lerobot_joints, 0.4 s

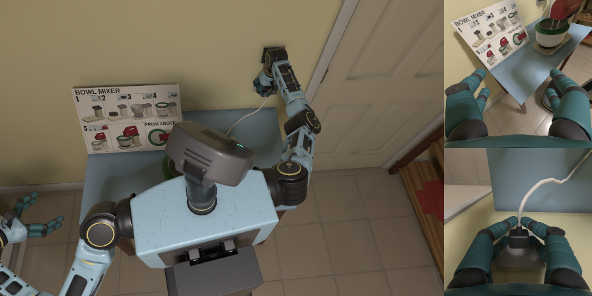R joints 60 37 -43 50 54 -88 -81, 607 -397 178, 11 -1 -99, 12 99 1, 2, tips 19 -7 132, 19 11 132, -19 24 131, -19 -21 131. L joints -49 27 72 108 117 -98 3, 230 465 274, 57 -65 -50, -79 -60 -13, 100, tips 19 58 131, 19 -58 131, -19 -58 131, -19 58 131. Torso joints 838. Base. Camera -193 43 1244, 46 -15 -87, -25 -97 4
{"right_j1.pos": 59.9, "right_j2.pos": 36.8, "right_j3.pos": -42.6, "right_j4.pos": 50.3, "right_j5.pos": 53.5, "right_j6.pos": -88.2, "right_j7.pos": -80.9, "right_grip.pos": 2, "right_thumb_x.pos": 19.1, "right_thumb_y.pos": -7.0, "right_thumb_z.pos": 132.2, "right_index_x.pos": 18.6, "right_index_y.pos": 11.3, "right_index_z.pos": 131.6, "right_middle_x.pos": -18.6, "right_middle_y.pos": 24.1, "right_middle_z.pos": 131.0, "right_ring_x.pos": -18.6, "right_ring_y.pos": -21.4, "right_ring_z.pos": 130.6, "left_j1.pos": -48.8, "left_j2.pos": 27.5, "left_j3.pos": 72.2, "left_j4.pos": 108.2, "left_j5.pos": 117.0, "left_j6.pos": -98.0, "left_j7.pos": 2.6, "left_grip.pos": 89, "left_thumb_x.pos": 18.7, "left_thumb_y.pos": 58.1, "left_thumb_z.pos": 131.0, "left_index_x.pos": 18.6, "left_index_y.pos": -58.0, "left_index_z.pos": 130.9, "left_middle_x.pos": -18.6, "left_middle_y.pos": -57.8, "left_middle_z.pos": 131.5, "left_ring_x.pos": -18.6, "left_ring_y.pos": 57.6, "left_ring_z.pos": 131.0, "t1.pos": 838.4, "forward.pos": 0.0, "left.pos": 0.0, "turn_left.pos": 0.0}

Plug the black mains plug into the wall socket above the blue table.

{"right_j1.pos": 57.8, "right_j2.pos": 38.7, "right_j3.pos": -41.9, "right_j4.pos": 54.7, "right_j5.pos": 54.1, "right_j6.pos": -88.8, "right_j7.pos": -79.2, "right_grip.pos": 0, "right_thumb_x.pos": 18.1, "right_thumb_y.pos": 19.0, "right_thumb_z.pos": 116.3, "right_index_x.pos": 18.6, "right_index_y.pos": -24.0, "right_index_z.pos": 108.7, "right_middle_x.pos": -18.6, "right_middle_y.pos": -10.5, "right_middle_z.pos": 114.2, "right_ring_x.pos": -18.6, "right_ring_y.pos": 11.2, "right_ring_z.pos": 113.8, "left_j1.pos": -48.8, "left_j2.pos": 27.5, "left_j3.pos": 72.3, "left_j4.pos": 108.3, "left_j5.pos": 117.1, "left_j6.pos": -98.0, "left_j7.pos": 2.7, "left_grip.pos": 89, "left_thumb_x.pos": 18.7, "left_thumb_y.pos": 58.0, "left_thumb_z.pos": 131.1, "left_index_x.pos": 18.6, "left_index_y.pos": -57.5, "left_index_z.pos": 131.7, "left_middle_x.pos": -18.6, "left_middle_y.pos": -57.8, "left_middle_z.pos": 131.4, "left_ring_x.pos": -18.6, "left_ring_y.pos": 58.0, "left_ring_z.pos": 131.0, "t1.pos": 838.3, "forward.pos": 0.0, "left.pos": 0.0, "turn_left.pos": 0.0}
